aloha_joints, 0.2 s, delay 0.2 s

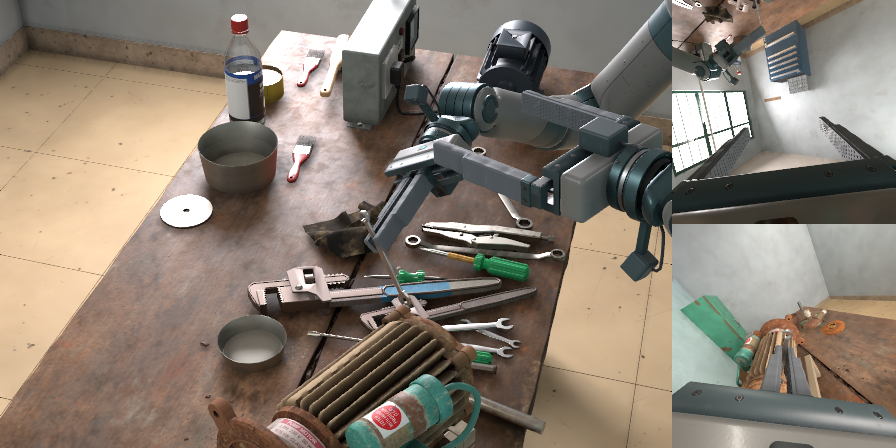R joints -1 30 5 125 55 -49 21, 609 -269 352, 83 49 -27, 25 -76 -60, 9. L joints 46 7 -16 119 -110 77 -10, 589 -70 637, 27 -95 -13, 96 27 1, 128. Torso joints 928. Camera 1167 724 1284, -35 -70 -62, -89 46 -2
[0.811, 0.116, -0.284, 2.082, -1.916, 1.340, -0.176, 1.00, -0.020, 0.522, 0.083, 2.184, 0.958, -0.849, 0.369, 0.07, 0.928]

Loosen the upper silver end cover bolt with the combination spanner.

[0.810, 0.116, -0.284, 2.082, -1.917, 1.339, -0.177, 1.00, -0.020, 0.474, 0.008, 2.347, 0.625, -0.951, 0.308, 0.00, 0.929]
